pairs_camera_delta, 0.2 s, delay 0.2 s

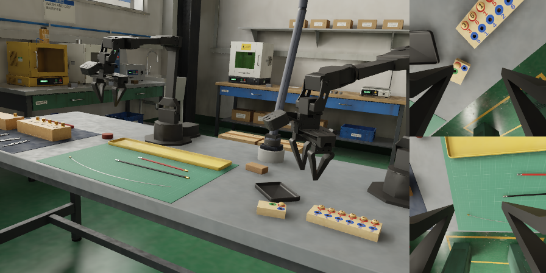R -346 -125 1249, -12 95 28, 86 24 -46, 66. L 239 79 811, -3 97 25, 16 25 -95, 66. Camera 1201, 6 -97 -23

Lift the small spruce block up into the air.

L: position x=-52 y=+25 z=+39 rotation rx=-0.7 ry=+14.4 rz=+3.8
